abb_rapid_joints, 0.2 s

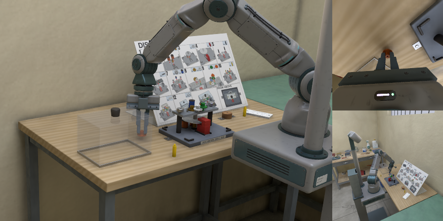R joints -56 48 -27 97 41 51 44, 459 354 35, -16 12 -98, -61 -79 0, 12. Torso joints 556. Base. Camera -815 1323 631, 73 -61 -31, -63 -78 5
MoveAbsJ [-55.6,47.6,-26.6,96.5,40.9,50.7,44.2], vmax, fine, tool0;
g_MoveTo 12.3;
Set_torso [555.9];
Set_base [0.0,0.0,0.0];

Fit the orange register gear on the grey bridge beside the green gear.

MoveAbsJ [-55.6,43.1,-27.7,97.5,38.0,54.0,43.6], vmax, fine, tool0;
g_MoveTo 8.9;
